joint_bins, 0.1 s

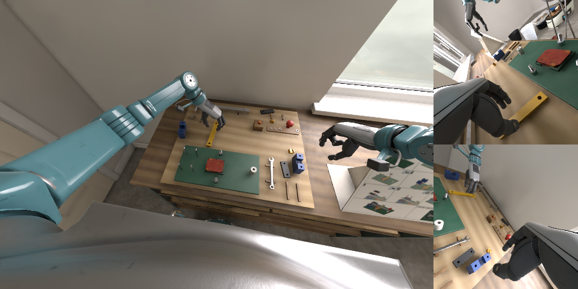R joints 16 65 -10 134 57 -73 25, 411 -290 199, 0 0 -100, 94 35 0, 19, tips 15 23 124, 15 71 126, 7 43 74. L joints 63 16 -54 49 86 -76 -77, 553 101 65, 0 0 -100, 9 100 0, 35, tips 15 -22 124, 24 -72 125, 6 -72 125. Torso joints 326. Base. Camera 130 12 588, 53 9 -84, 17 -99 0

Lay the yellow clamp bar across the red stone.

128 128 128 128 128 128 128 51 128 128 128 128 128 128 128 128 128 125 127 128 124 127 131 124 93 128 128 128 128 128 128 128 128 128 128 128 128 128
